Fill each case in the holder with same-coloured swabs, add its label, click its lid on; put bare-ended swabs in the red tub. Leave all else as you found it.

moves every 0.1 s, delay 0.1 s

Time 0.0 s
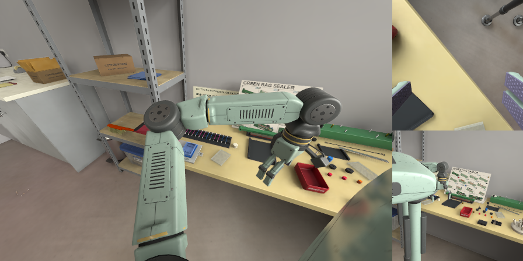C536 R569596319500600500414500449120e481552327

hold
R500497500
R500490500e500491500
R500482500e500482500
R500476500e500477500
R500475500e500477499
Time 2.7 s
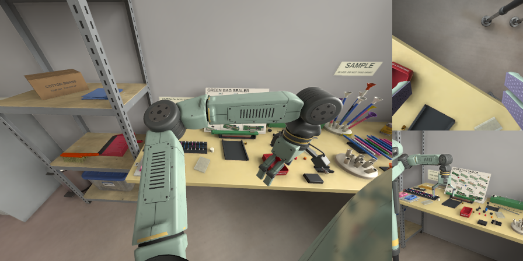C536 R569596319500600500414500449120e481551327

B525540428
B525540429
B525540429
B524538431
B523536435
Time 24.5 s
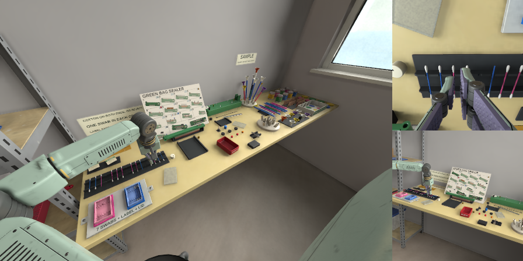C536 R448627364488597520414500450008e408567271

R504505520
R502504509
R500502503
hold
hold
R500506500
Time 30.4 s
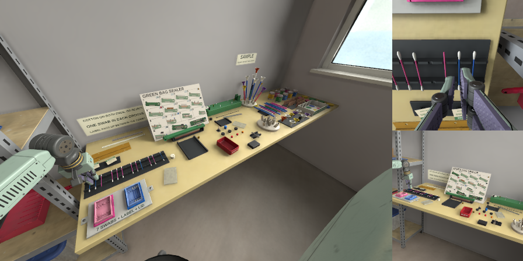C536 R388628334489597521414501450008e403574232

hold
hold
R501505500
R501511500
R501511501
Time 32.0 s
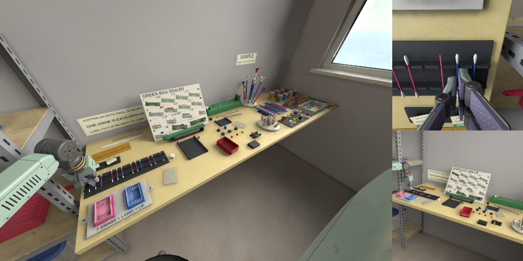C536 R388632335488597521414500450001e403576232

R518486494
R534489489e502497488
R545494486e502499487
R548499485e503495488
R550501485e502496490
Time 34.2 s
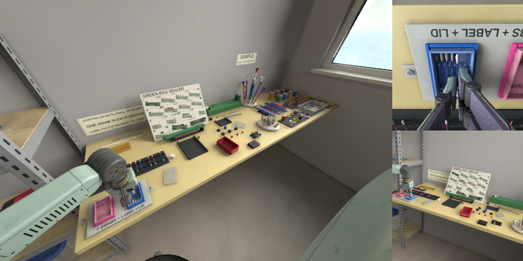C536 R435632320488597521414500450001e405572225

R500500500
hold
R500498500
R500494500
R499490500
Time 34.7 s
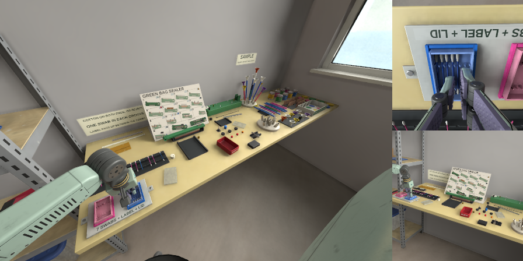C536 R435632320488597521413500450008e405572225

R494489501
R486490503
R471494507
R457497510
R449499511
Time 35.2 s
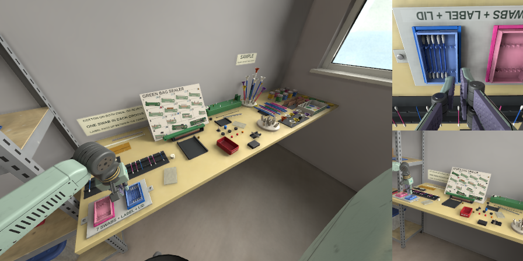C536 R425627322488597521413500450008e405570224

R447500512
R445500512501499501500
R446500512
R449500511
R452500511
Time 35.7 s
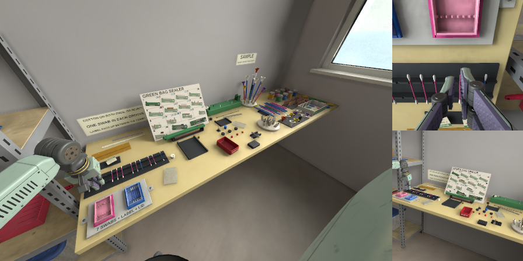C536 R397627328489597521414501450008e405573225

R465503509500500501500
R478506505
R490505503
hold
hold
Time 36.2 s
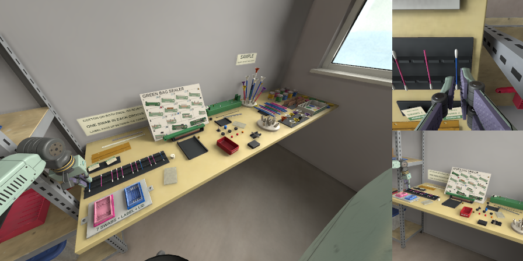C536 R383629332488597521414500450008e404575230

hold
R501505500
R502511500
R501511500
R500507500500500500492
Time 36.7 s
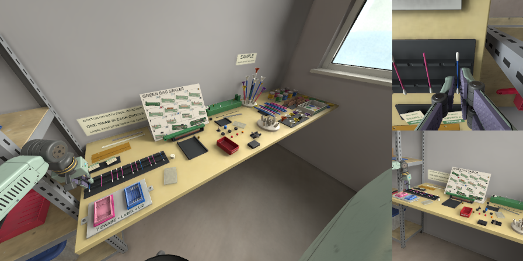C536 R383631332488597521413500450008e404576229

R500504500
hold
hold
hold
hold
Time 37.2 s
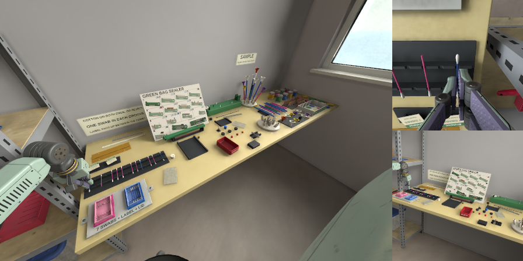C536 R383633332488597521414500450001e403577229

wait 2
R500498501
R501492500
R505485499
R520486495498500499500
R536490491496500498500e501494497
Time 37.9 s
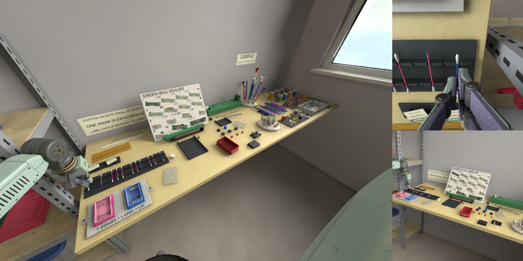C536 R385628331488597521414500450001e404575229

R547495489496500497500e501496497
R551499488495500497500
R553500487495500497500
R552500488495500496500
R551501488495500496500
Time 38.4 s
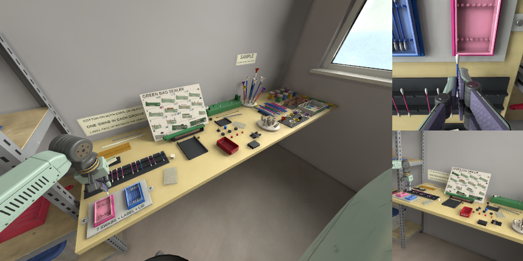C536 R411627325492599513414499450001e404571227

R550502488495501497500
R540503491496501497500
R528505493
R515505496
R505504499499500499500
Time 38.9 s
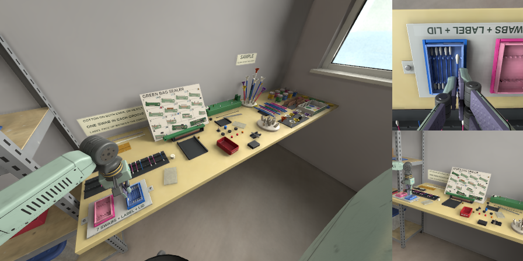C536 R432629320496600507413500450001e404569231

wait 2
R500500500
hold
R500501500
R500503500
R500504500500500500510
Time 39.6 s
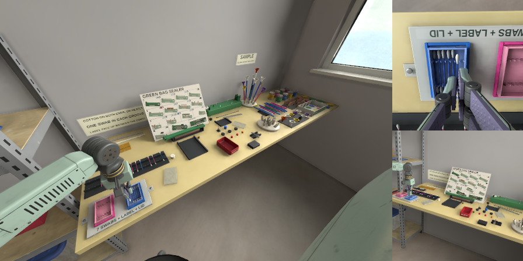C536 R433629320497600506413500450001e404570231

R500503500500500500503
hold
hold
R500499500
R500496500
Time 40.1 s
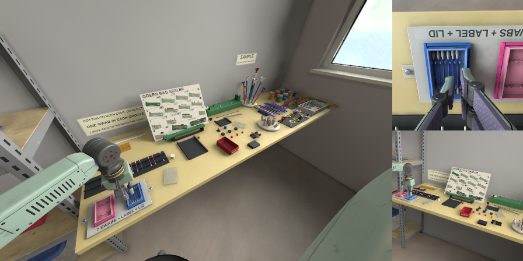C536 R433631320497600506413500450008e404570231

R500493501
R502493506501500501500
R505495513
R509497525502500501500
R514498536503500501500
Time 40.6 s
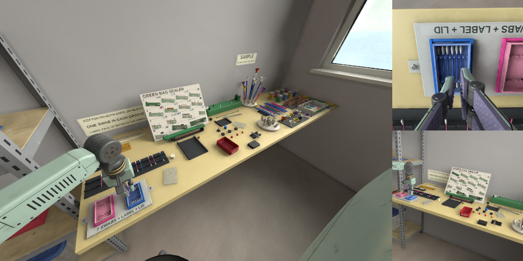C536 R434628323496600507413500450008e404568234

R517500542504500502500
R518500546504500502500
R518500546504499502500
R519499548504500503500
R518499548505500503500
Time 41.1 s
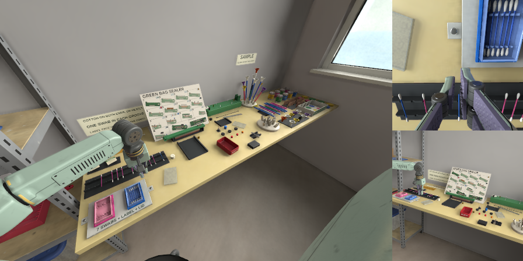C536 R443627345493599512414500450008e405567257

R518499546505500502500
R517500543504500502500
R515501540504500502500
R511503529
R507506517502500501500
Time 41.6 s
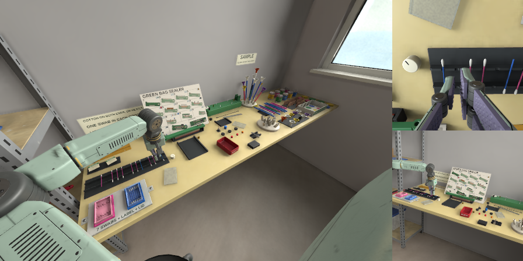C536 R452627369489598519413500450008e412566280

R502504507
hold
hold
hold
R500506500
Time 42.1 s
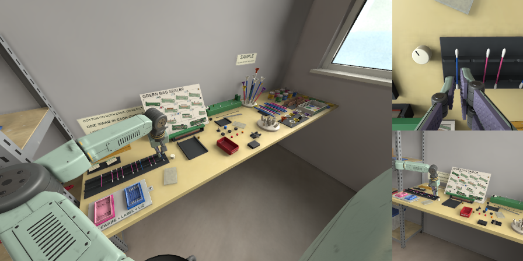C536 R454629374488597521414500450008e414567285

R500512500
R500511500
R500507500500500500492
hold
R500502500
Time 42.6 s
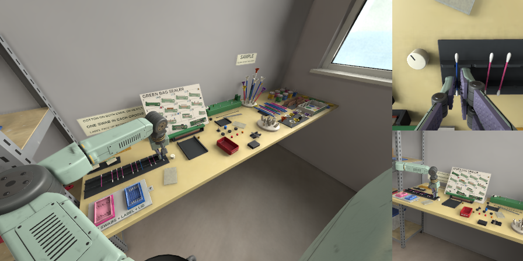C536 R454633374488597521414500450007e414569285

hold
hold
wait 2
R500501500
R500499500
R500492499
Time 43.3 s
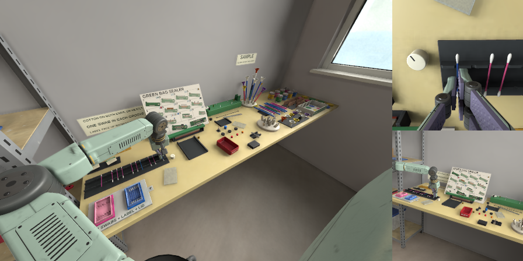C536 R454633374488597521414500450001e414569285

R498485496
R493485482499500499500
R487490468498500498500
R482495458497500498500e484500460
R481499454495500498500e485503458
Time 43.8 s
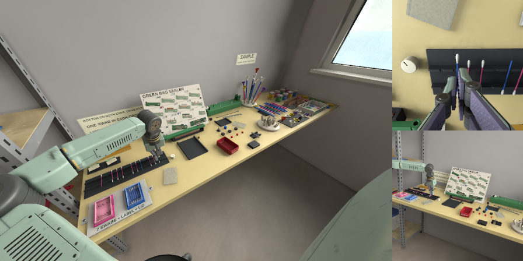C536 R450627364489597520413501450001e411566277

R481501452495500497500
R480501452495500497500
R479500452495500498500
R480501453495500498500
R480501452496500498500
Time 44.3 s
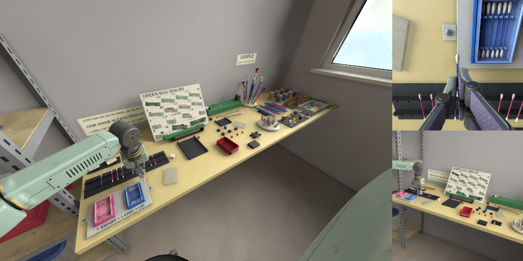C536 R439627338493599512413500450001e404567252

R482501454496500498500
R486503465496500498500
R490506476
R494506487
R498504496499500500500
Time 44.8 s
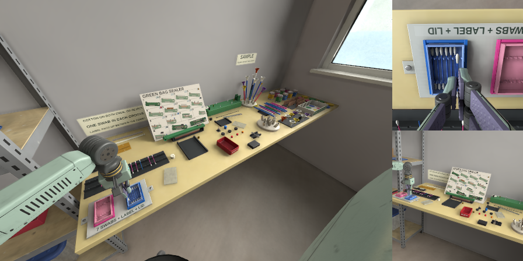C536 R431628319496600507413500450001e404569230

R500502500
hold
hold
R500502500
R499505500500500500510
R499504500500500500503
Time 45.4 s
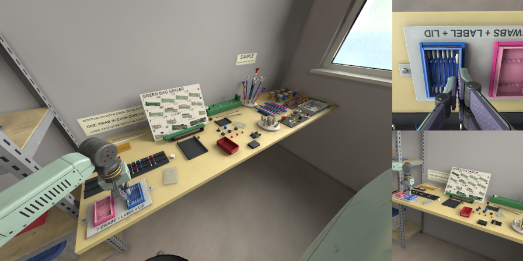C536 R431629319496600506413500450001e404569229

hold
R500500500
R500499500
R500496500
R500492501
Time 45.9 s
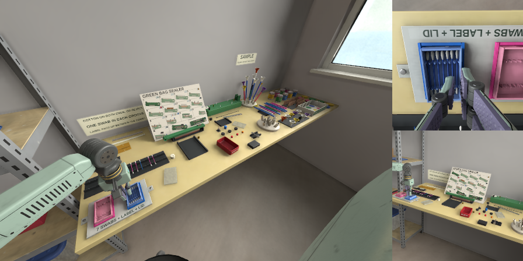C536 R431630319496600506413500450008e404569229

R497492506501500500500
R492495512502500501500
R485498522503500502500
R479499531504500503500
R475500538506500503500
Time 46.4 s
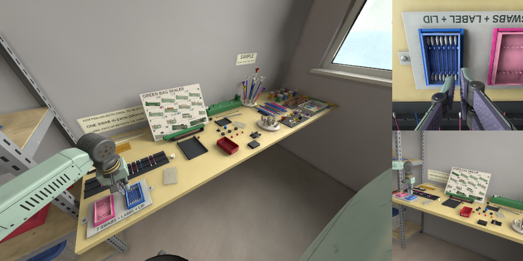C536 R427627324495599509413500450008e404568233

R474500540507500504500
R474500539506500504500
R477500535505499503500
R483503525504499502500
R490505514503500502500
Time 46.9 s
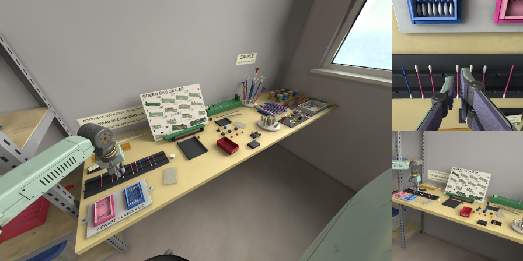C536 R414627345490598518414500449008e403570245

R496504506
R499501502
hold
hold
R500506500
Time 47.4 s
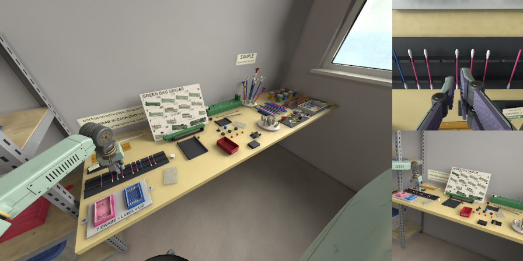C536 R411629349488597521414500449008e403571247

R501511500
R501511500500501500500
R500507500500501500492
R500504500
hold
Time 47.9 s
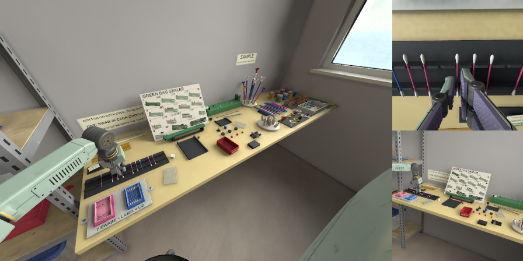C536 R411633349488597521413500450006e403573247

hold
hold
hold
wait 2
R500498500
R500492499
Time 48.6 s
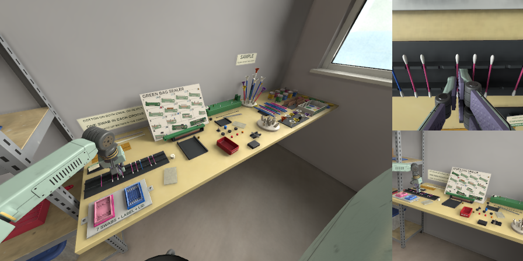C536 R412633349488597521413500450001e403573247

R500485495
R503485479
R505489462e501498463
R506495452
R507499449
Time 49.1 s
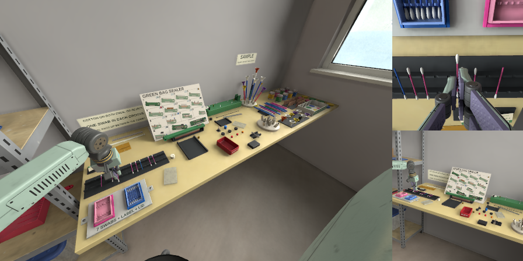C536 R413626337488597521413500450001e403571238

R508501448
R508502449
R506503458
R505505470
R503506485
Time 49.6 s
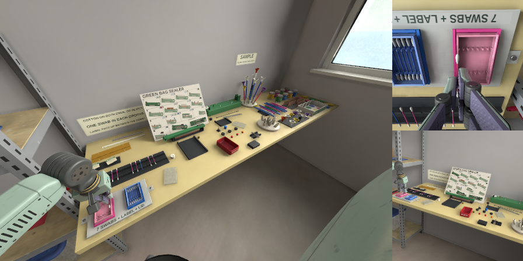C536 R417627312488597521413500450001e409572211

R501505495
R499502499500499500500
hold
R500500500
hold
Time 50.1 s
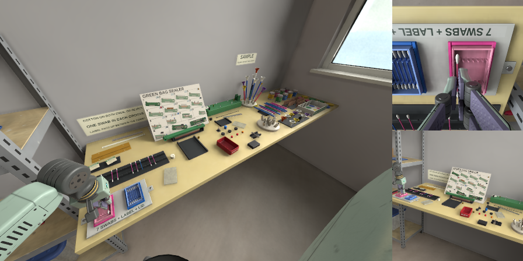C536 R417629309488597521414500449001e410573207

hold
R500503501
R500505501500500500510
R500504500500500500503
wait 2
R500499500
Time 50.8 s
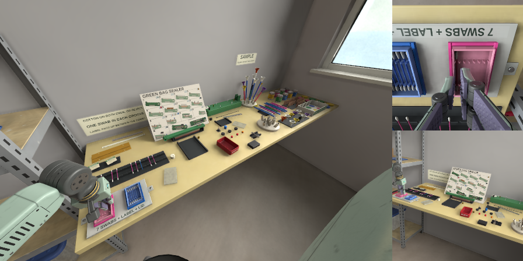C536 R417630310488597521414500449008e410573207

R500496500
R500493501
R498493506
R494494514
R488497525
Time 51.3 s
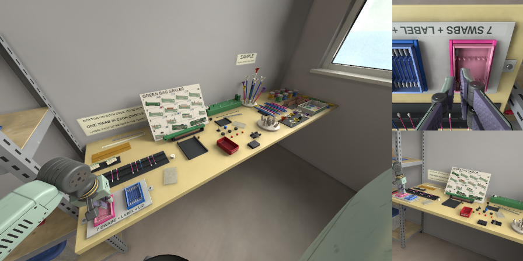C536 R417628311488597521414500449008e410572209

R484499535
R481500543
R479500545
R480500543
R483500539
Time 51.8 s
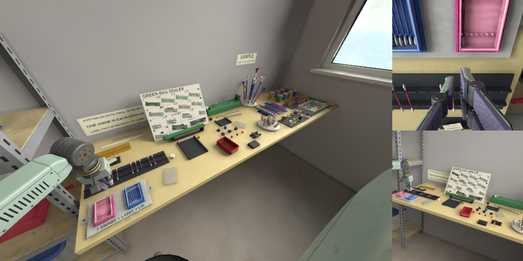C536 R408627330488597520414500449008e404571228

R488503528
R492505517
R496504507
hold
hold
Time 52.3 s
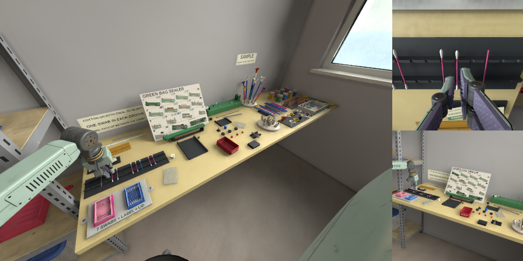C536 R402628343488597521414500449008e403572240

hold
R500506500
R501511500500501500500e499509500
R501510500
R500506500500500500492
